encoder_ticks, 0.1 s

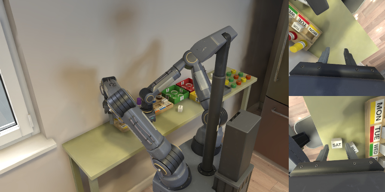R joints -3 41 39 109 -48 62 -3, 384 -21 53, 1 0 -100, 96 -30 1, 51. L joints 0 29 23 87 -30 76 -117, 485 143 162, 0 0 -100, -52 85 0, 44. Torso joints 492. Camera -459 908 1053, 58 -62 -53, -74 -67 -2
2017,2518,2491,3284,1504,2749,2008,51,2046,2378,2311,3035,1702,2914,715,44,492

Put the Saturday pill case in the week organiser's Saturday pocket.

2017,2535,2479,3291,1485,2731,2008,51,2046,2378,2311,3035,1702,2914,715,44,492
